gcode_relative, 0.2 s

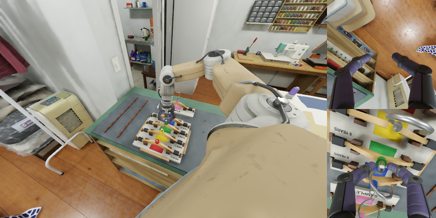R 365 -421 118, 0 0 -100, 81 59 0, 21, tips 0 -19 146, 0 18 147. L 375 249 228, -1 0 -100, 39 92 0, 41, tips 0 29 146, 0 -29 146. Base. Head -48 43. Camera 72 -63 650, 49 -55 -68, -75 -67 0

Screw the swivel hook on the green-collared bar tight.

T1 G91 G1 X0.0 Y0.0 Z0.0 A0.1 B0.0 C23.4 S21.0
